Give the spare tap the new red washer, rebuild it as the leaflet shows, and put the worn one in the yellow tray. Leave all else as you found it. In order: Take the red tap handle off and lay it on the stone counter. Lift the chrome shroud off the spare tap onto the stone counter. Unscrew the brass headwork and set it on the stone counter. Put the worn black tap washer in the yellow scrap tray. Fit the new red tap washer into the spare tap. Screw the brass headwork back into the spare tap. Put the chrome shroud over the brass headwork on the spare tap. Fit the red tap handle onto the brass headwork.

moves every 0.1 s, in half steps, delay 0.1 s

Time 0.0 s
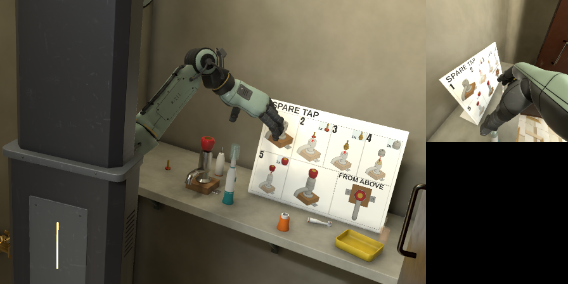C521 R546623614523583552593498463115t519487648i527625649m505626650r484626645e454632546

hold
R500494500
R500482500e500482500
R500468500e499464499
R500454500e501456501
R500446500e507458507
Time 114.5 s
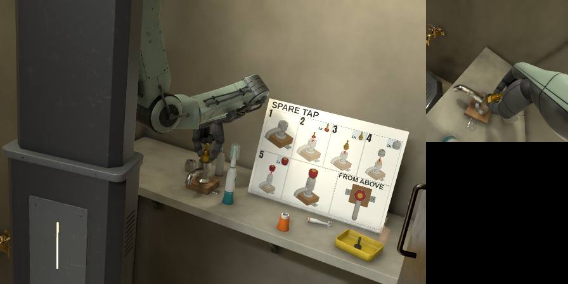C521 R514660638500600500417500556010t519534648i521574650m508552589r487549579e479607568

R501500499500582500500t505536486i507465484m500500496r500500497
R501500499501586499500m500500496r500500497
R501500499501584499500m500500496r500500497
R500500497501578499500m500500496r500500497
R500500497500570497500m500500496r500501497
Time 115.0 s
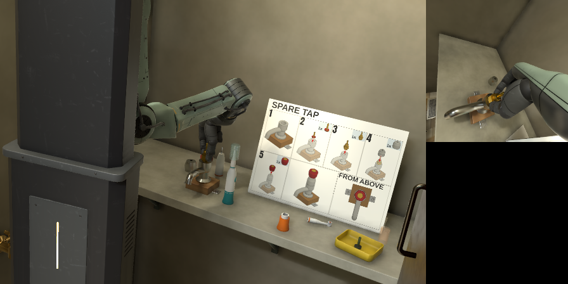C521 R515660638499600500475500597008t518536648i521574650m508552583r487549574e463610554

R500500497500566497500
R500500497501560499500m500500497r500501497
R500500497501556499500
R500500497499554499500m500501498r500501498
R500500497499552499500
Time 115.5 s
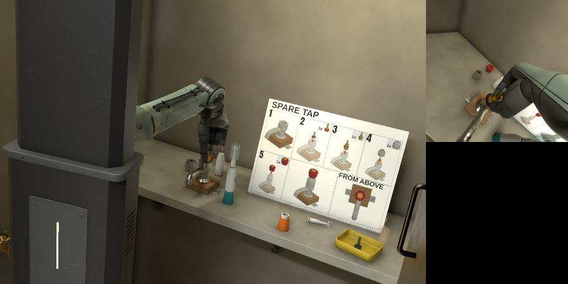C521 R515660638500600500534500594008t518536648i521574650m509552578r487550569e452610544

R500500497499552499500m500502499r500502499
R499500496499552499500
R499500496500552500500
R500500497500552500500
R499500499499554499500
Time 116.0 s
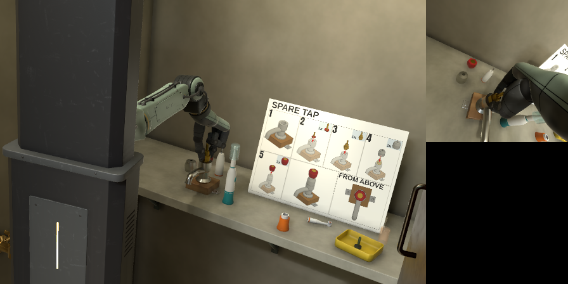C521 R515660638500600500575500566009t518536648i521574650m509554576r487552568e452610540

R497500497499556499500
R497500497497560500500
R497500497499566501500
R497500497499572501500
R497500497497578500500
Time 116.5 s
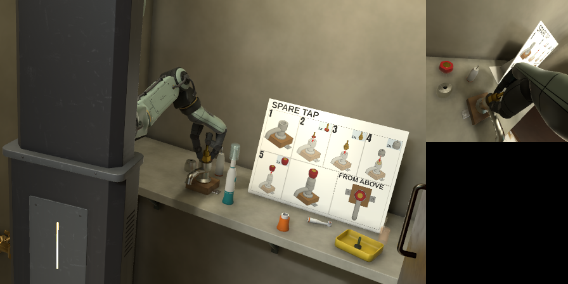C521 R515660637500600501600500509009t519536648i521574650m509554576r487552568e458611550

R497500497497578500500
R497500497499566501500
R497500497497548503500
R499500499497524503500
R499500499499506501500
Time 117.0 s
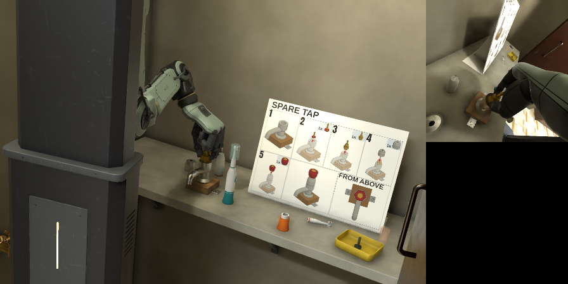C521 R515660637500600500589500454009t519536648i521574650m509554576r487552568e462609564

hold
hold
R500500500500500500500
hold
hold
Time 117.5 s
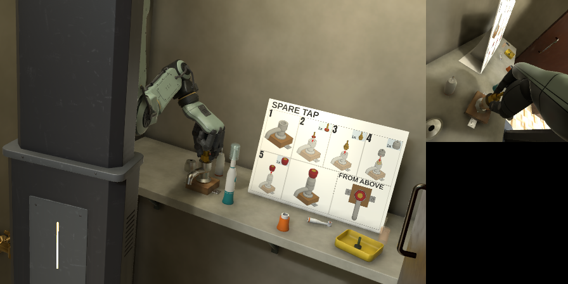C521 R515660637500600500587500451009t519536648i521574650m509554576r487552568e462609566

hold
R500500500500500500500
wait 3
R499500499500498500500t505530489i506469487
R497500497500496503500t502513497i502487496
R497500497500496503500t500499500i500501500
R499500499500496500500
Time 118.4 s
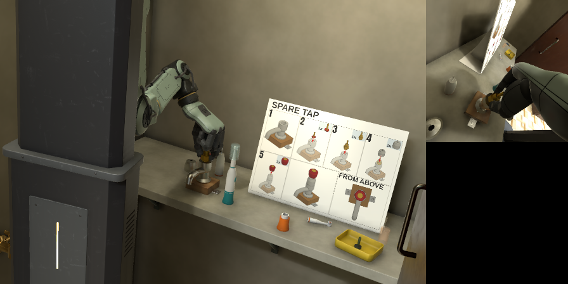C521 R515660637500600500588500452009t520536648i521574650m509554576r487552568e462609566

hold
R499500499500494500500t499500500i500500499
R499500499500478500500t500498500i500501500
R500500500500458500500t499494500i499506500m500500502r500499502
R500500500500438500500t500492500i499510500m500498505r500497507
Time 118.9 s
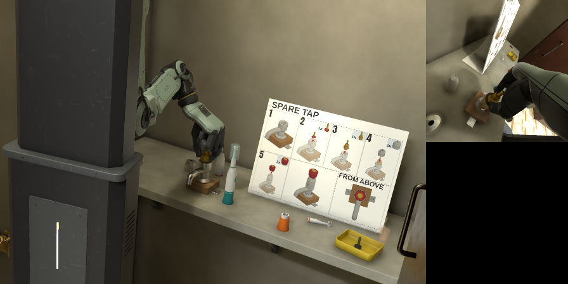C521 R514661637500600500592500460013t519533648i521577650m509554576r487552568e461610563

R500500500500424500500t500495500m499498509r500497508
R503498500503424500500i499503500m499498509r500498508
R503498500503428500500m499500507r500499505
R501498501501432499500m500500503r500500503
R501500501501438499500i500499500m500501502r500500502
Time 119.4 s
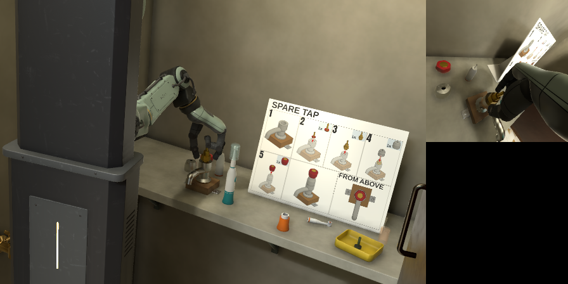C521 R515660637499600499597501524023t519527648i519586650m508552587r487548578e456611546

R501500501503444500500m500501502
R500500500503446500500
R500500500503448500500
R501500501501450501500m500500501
R501500501500450500500m500500501
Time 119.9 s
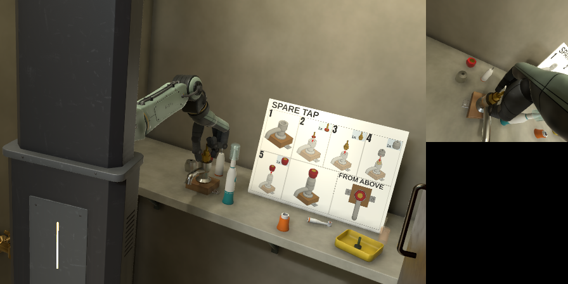C521 R514661637500600499570500571024t519527648i520586650m508552589r487548580e452610540

R501500501500450500500m500500501
R501498501500448500500
R501498501501446501500m500501501
R500500500501446501500
R500500500500442500500
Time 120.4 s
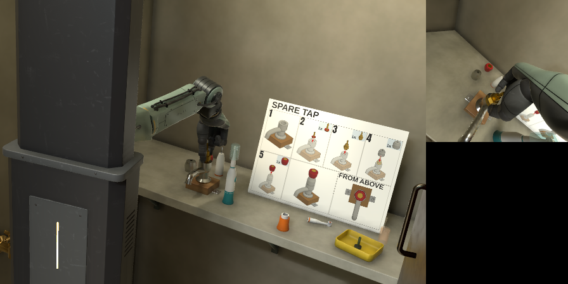C521 R515660638500600500528500596023t519527648i520586650m508552590r487548580e453610544

R499500501500436500500m500500499
R499500501500432500500
R500502500499426501500
R500502500497418500500
R500500500497412500500
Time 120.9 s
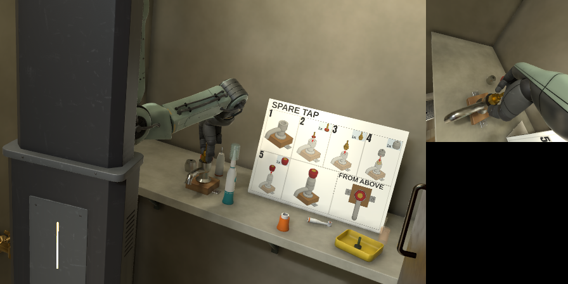C521 R514660638501600501467499594023t519527648i520586650m508553589r487548580e464610555

R499500501499410501500m500500501
R497500500497424503500
R497498500496444501500
R499498499497470500500
hold
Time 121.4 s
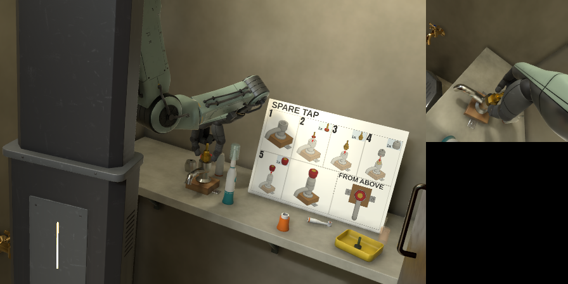C521 R514660638500600501411500546023t519527648i520586650m508553590r487548580e480606570

R500500500499498501500
R500500500
hold
Ri500498500
Rt501504501i501494500
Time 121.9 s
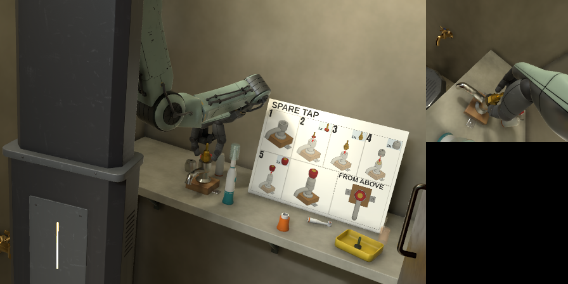C521 R514660638500600500410500544023t519527648i520586650m508553590r487548580e481606571

R499500499500502500500
R500500500500504500500t500504500i500494500
Rt500505500i500494500
R500500500500502500500t500506500i501494500
R500500500500504500500i501494500
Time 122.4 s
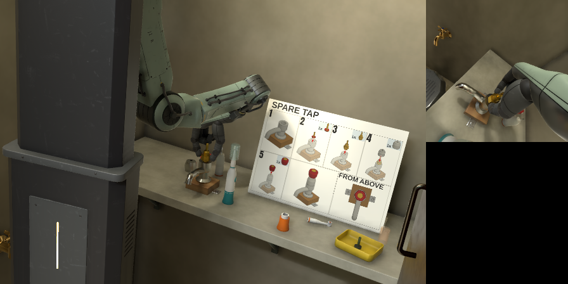C521 R514660638500600500411500546015t520531649i520578650m508553590r487548580e481606571

Rt500499500i501494500
R500500500501502499500t501512496i502488496m500500498r500500499
R500500500500502497500t503527491i504475490m500499496r500500496
R500500500499506499500t504539484i506465482
R500500500500520500500t504538485i506465483m500500496r500500496
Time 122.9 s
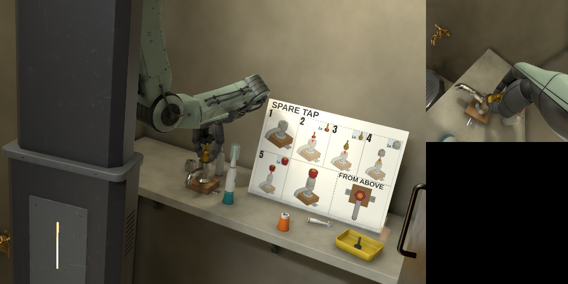C521 R514660638501600500413501549009t519534648i521573650m508552587r487549577e480606570

R501500499501540501500m500500496r500500497
R501500499500562500500t505537485m500500496r500500497
R501500499500580500500t508537485m500500496r500500497
R501500499501586499500m500500496r500501497
R501500499501586499500
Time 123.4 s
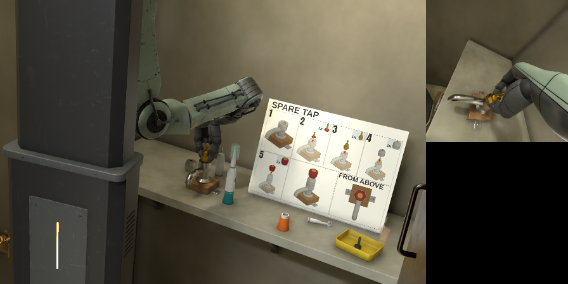C521 R514661638499600500450500586008t516536648i523573650m508552581r487549572e467610558

R501500499501580499500t509537485i505465483m500500496r500501497
R500500497501572499500
R500500497500566497500
R500500497500562497500t509537485m500502498r500501498
R500500497501556499500
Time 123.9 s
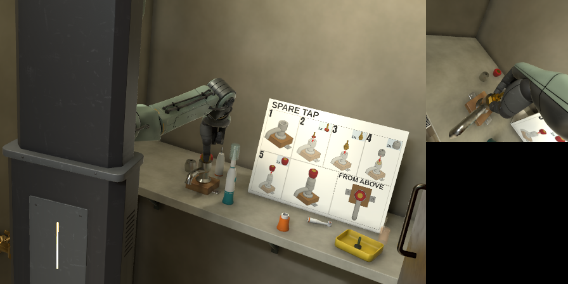C521 R515661638500600500511500599008t518535648i521573650m508552577r487550569e455611547

R500500497500552500500
R499500496499552499500
R499500496499552499500
R497500497500550500500
R497500497500550500500
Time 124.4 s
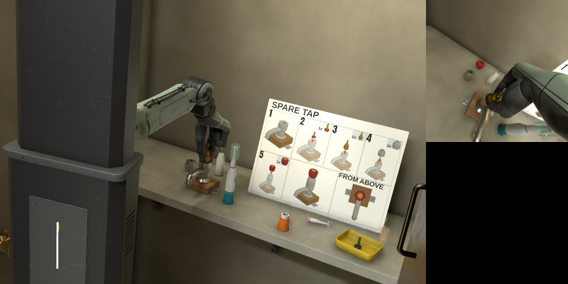C521 R515661638500600500559500581009t520535648i521573650m508554575r487551567e451610541

R497500497499552499500
R497500497499554499500
R497500497499554499500
R497500497497556500500
R497500497499562501500
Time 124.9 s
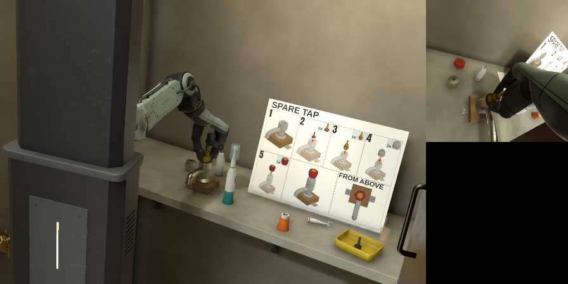C521 R515661637500600501590500543009t521536648i521573650m508554575r487551567e454610542

R496500499499568501500
R496500499497574500500t504537485r500501500
R496500499497582500500
R496500499497574500500
R496498499497556500500
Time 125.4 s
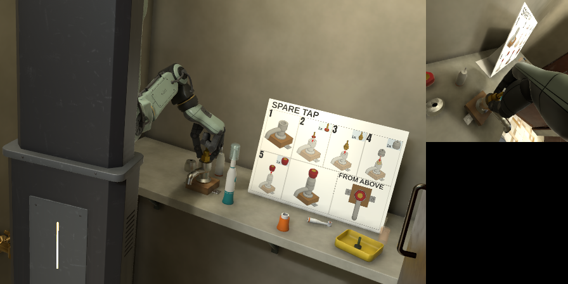C521 R515661637500600501597500477009t521536648i521574650m508554575r487552567e460610557

R497498500496534501500
hold
R497498500499502501500
hold
Rt504531489i506469487
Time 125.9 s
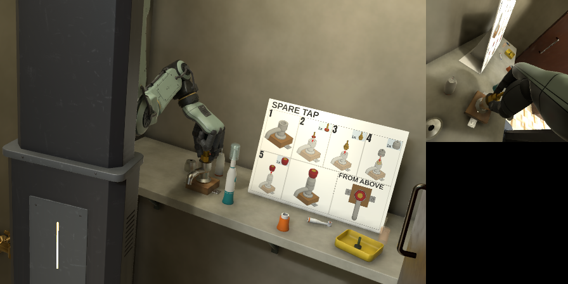C521 R515661637500600500587500451009t521535648i521574650m508554575r487552567e462609566

Rt501514497i502487496
R497500500500498500500t500499500i500501500
R499500499500496500500
hold
R499500499500496500500t500499500i500499500
R499500499500496500500t500498500i500501500
R499500499500482500500t499494499i499505499m500500502r500499502
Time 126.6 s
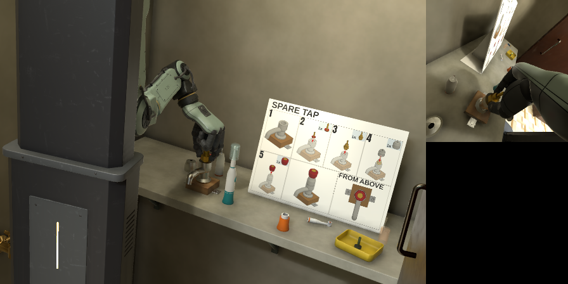C521 R514661637500600500589500454014t521533649i521577651m508554575r487552567e462609565

R500500500500462500500t499492500i498510499m500500505r500499506
R500500500500442500500t499495500m500498509r500499506
R500500500500428500500i499504500m500499505r500499507
R503498500500424500500m500497506r500499506
R503498500503428500500t500501500i500499500m500498505r500498505
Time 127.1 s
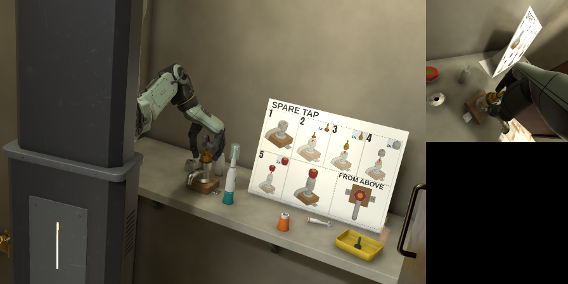C521 R514661637500600499600500500024t520526648i519586650m508553583r487550575e459611553

R501500501503432500500r500499503
R500500500503438500500m500501502r500499502
R500498500503444500500m500501502
R501500501501448499500m500502502
R501500501501448499500
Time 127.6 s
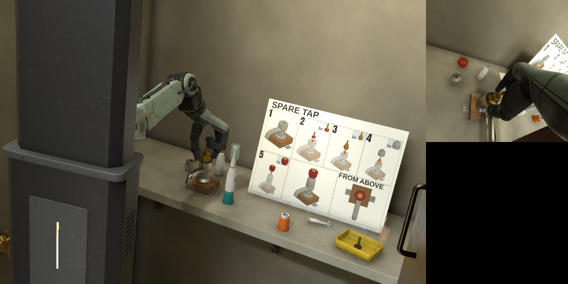C521 R515661637500600499582501557022t520527648i520586650m508551588r487548580e454610541

R501500501501448501500
R501500501501450501500m499501501
R501500501501450499500
R500500500501448499500
R500500500500448500500
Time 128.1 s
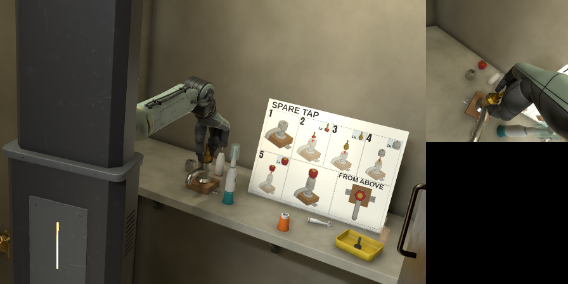C521 R515661638501600500546500589023t520527648i520586650m508553590r487548580e451610541

R500500500500448500500
R500500500499444501500
R500500503499438501500m500499500
R500500503500434500500
R500500500499426501500m501500500
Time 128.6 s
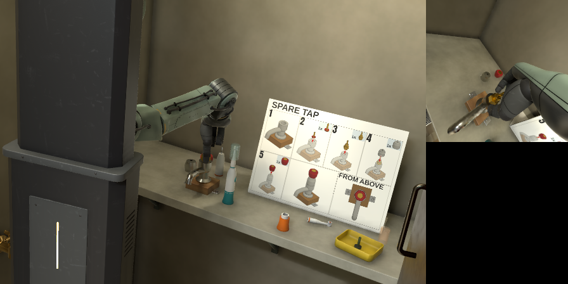C521 R515661638501600500493500600023t520527648i520586650m508552590r487548580e457611549

R500500500499418501500
R500500500499414501500
R499500501499412501500
R499500501499422501500m499500500
R497500500497440500500
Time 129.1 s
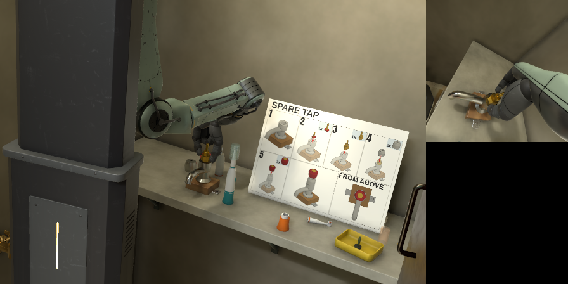C521 R514661638501600501421500561023t520527648i520586650m508552590r487548580e477607566

R499498499497464500500
hold
R499500499499498501500
hold
hold
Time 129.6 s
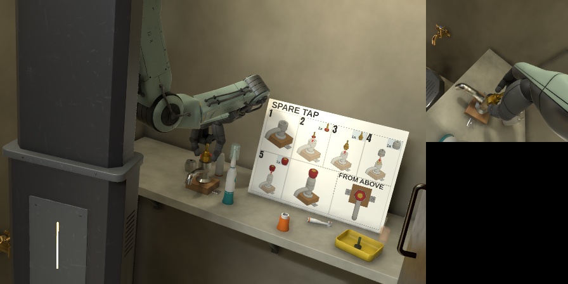C521 R514661638500600501412500547023t520527648i520585650m508552590r487548580e480606570

Rt499503500i500497500
Rt499504500i500496500
R500500500499502499500t500504500
R500500500499504499500t500504500i500496500
R500500500500504500500t500503500i500496500
Rt500503500i500496500
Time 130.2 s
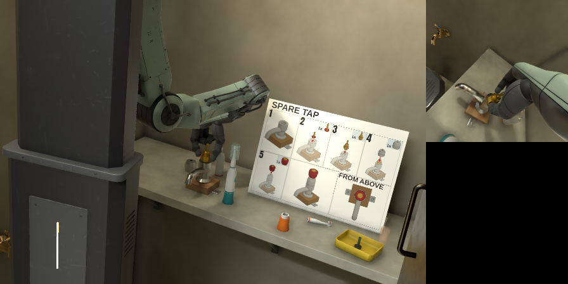C521 R514661638501600500413501549016t519532648i520582650m508552590r487548580e480606570

R500500500500502500500t500498500i500496500
R500500500500504500500t500498500i500496500
Ri501495500
R499500499500502500500i500495500
R500500500500516500500t500501500i500499500
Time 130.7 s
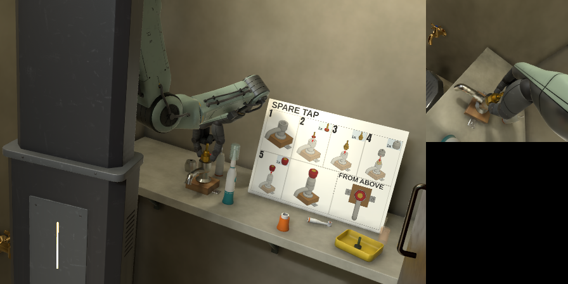C521 R514661638500600500414500551014t519531648i521576650m508552590r487548580e479606569

R501500499500536500500t501511498i501490497m500500498r500500498
R501500499500558500500t502524493i504478491m500500496r500500496
R501500499500578500500t504535487i506466484
R501500499501586499500t505534487i507466484m500500496r500500496
R500500497501584499500t505535487i506465484m500500496r500500497
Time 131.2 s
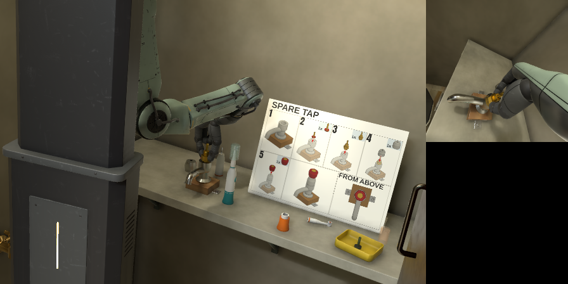C521 R514661638500600499442501582009t519535648i522573650m508553586r487548576e471609561

R500500497501578499500r500500497
R501500499501570499500m500500496r500501497
R500500497501566499500t506534487m500500496r500501497
R500500497501562499500
R500500497500556497500m500500497r500501497
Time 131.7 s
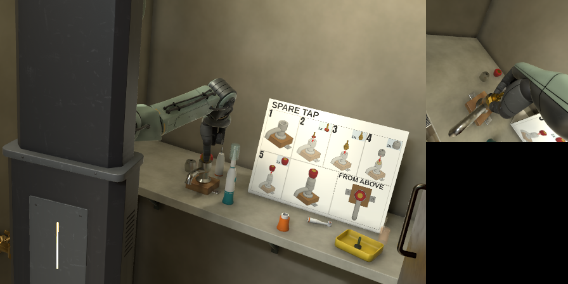C521 R515661638499600500516500599009t518536648i521574650m508553580r487549571e454610546

R500500497500554497500m500500497
R500500497500552500500
R499500496500552500500m500501498r500502499
R499500496499552499500
R499500496499552499500
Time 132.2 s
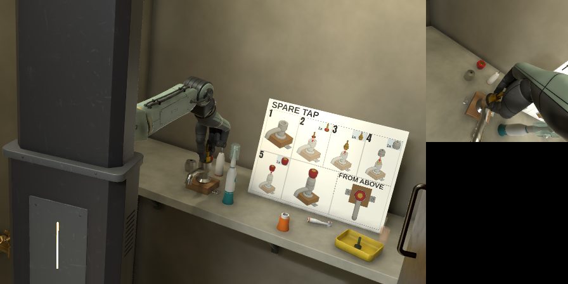C521 R515661638499600500558500581009t519536648i521574650m508553576r487551568e451610541

R499500496499552499500
R497500497500554500500
R497500497500554500500
R499500496497558500500
R497500497497564500500
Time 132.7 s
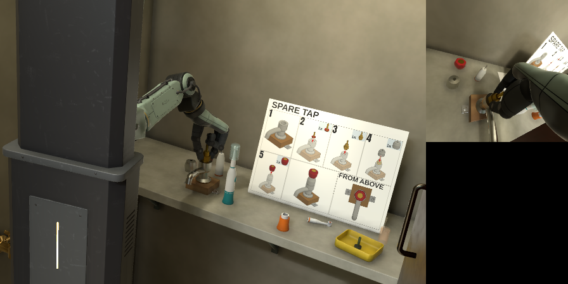C521 R515661638500600501592500538009t519536648i521574650m508554576r487552568e455610543

R497500497497568500500
R497500497499576501500
R497500497499582501500
R496500499497572500500
R496500499497556500500
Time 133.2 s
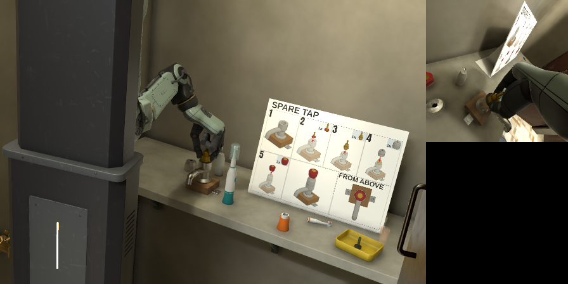C521 R515661637500600501597500476009t520536648i521574650m508554576r487552568e460610557

R497500500499532501500
hold
hold
Rt504529490i506469487
Rt501513497i502487496
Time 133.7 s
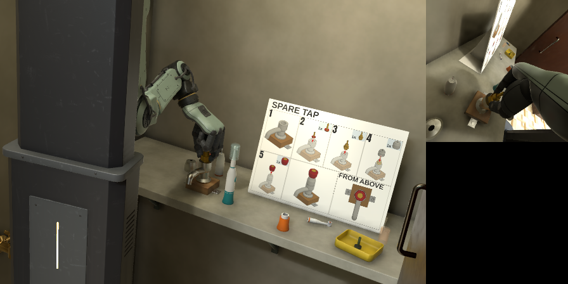C521 R515661637500600500587500451009t520536648i521574650m508554576r487552568e462609566

R499500499499496501500t500499500i500501500
R499500499500494500500
hold
R499500499500492500500t499500500i500500499
R500500500499476501500t500498500i500501500
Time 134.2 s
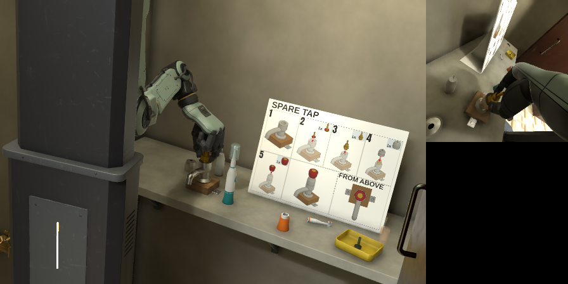C521 R514661637500600500588500453012t520534648i521576650m508554576r487552568e462609565

R500500500500458500500t499494500i499506500m500500502r500499502
R500500500501438501500t499492500i498510500m500499506r500498506
R500500500501422501500t500495500i499507500m500497507r500499506
R501498501501422499500m500499508r500499507
R501498501501430499500m500501505r500499506
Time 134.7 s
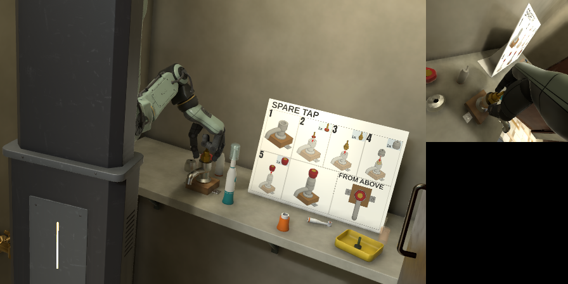C521 R514661637499600499600501497023t519527648i520585650m508552581r487550573e459611552

R501500501503434500500m500501505r500498505
R501500501503440500500
R501498501504444499500m500500503
R501498501503446500500m500500503
R500498500501448499500
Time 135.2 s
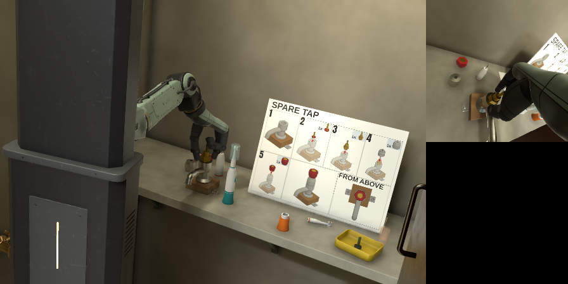C521 R515661637500600499584501555023t520526648i520586650m508552588r487548579e453610541

R501500501501450499500
R501502501501450501500
R500500500501448501500
R500500500500448500500
R500500500500448500500
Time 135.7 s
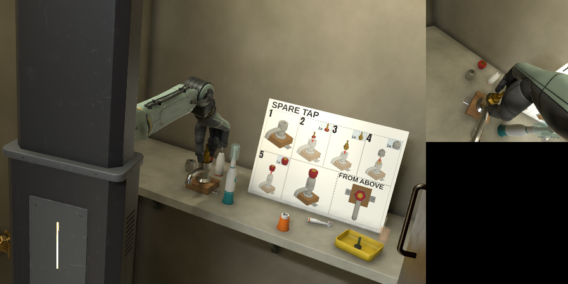C521 R515661638500600500547500588023t520526648i520586650m508552590r487548579e451610542

R500500500500446500500m500501500
R501500501500442500500
R499500501500438500500
R499500501499432501500
R500500500499424501500
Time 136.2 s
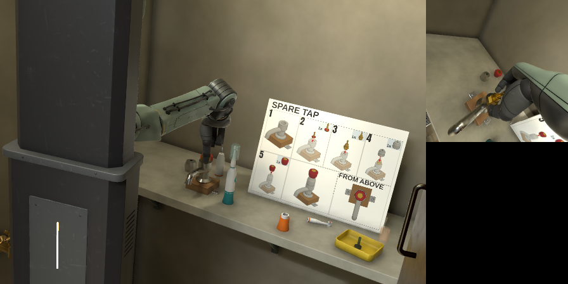C521 R514661638501600500495500600024t520526648i520586650m508553590r487548579e458611550

R500500500499418501500m500500499
R500500500497412500500
R499500501497410500500
R499500501499422501500m499499500
R499498501499438501500
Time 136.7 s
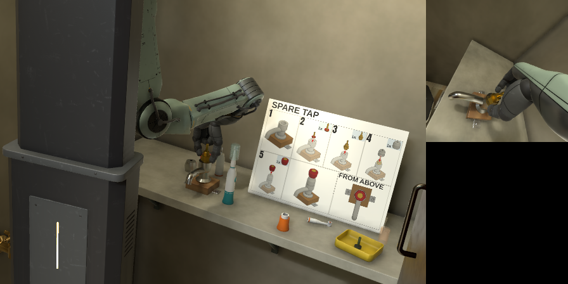C521 R514661638501600501421500561024t520526648i520586650m508553589r487548579e478607568

R499498499497462500500
R499500499
Rm501500500
hold
Ri500499500
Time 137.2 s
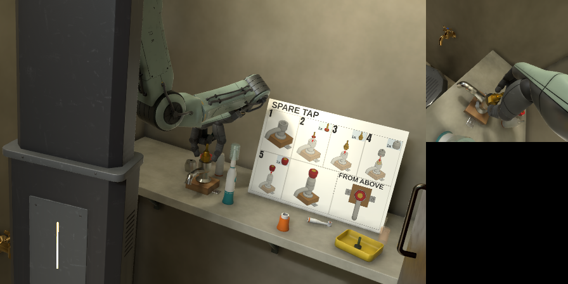C521 R514661638500600500409500542023t520526648i520585650m508552589r487548579e481606571

Rt499503500i500495500
R500500500500502500500t499504500
Rt500504500i501494500
R500500500500504500500t500503500i500494500
Rt500503500i500494500
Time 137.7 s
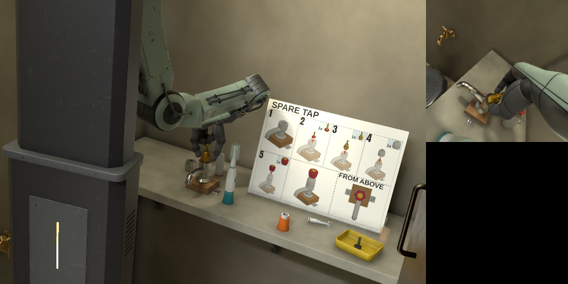C521 R514661638500600500410500543016t519530648i521580650m508552589r487548579e481606571

R500500500500502500500t500503500i500494500
R500500500500502500500t500503500i501494500
R500500500500504500500t500500501i500499499
Rt501509498i502489497m500500499r500500499
R501500499500502500500t502523493i504476491m500500497r500500497
